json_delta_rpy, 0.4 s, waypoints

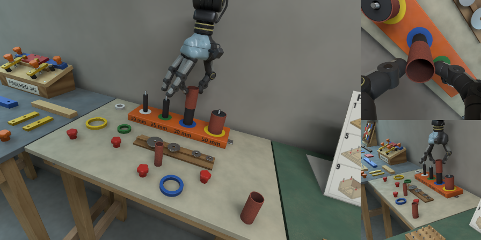R 662 -383 175, -1 2 -100, -52 85 3, 36, tips 0 -31 175, 30 103 173, 0 27 177, -30 95 176. Camera 49 -370 384, 87 2 -49, 9 -99 12

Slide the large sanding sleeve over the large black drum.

{"arm": {"position": {"x": 0.0, "y": -0.1, "z": -5.1}, "grip": 0.14, "thumb": {"thumb_x": 0.0, "thumb_y": 12.0, "thumb_z": -3.4}, "index": {"index_x": 0.0, "index_y": 5.0, "index_z": -3.5}, "middle": {"middle_x": 0.0, "middle_y": -19.1, "middle_z": -6.4}, "ring": {"ring_x": 0.0, "ring_y": -0.1, "ring_z": 0.0}}}
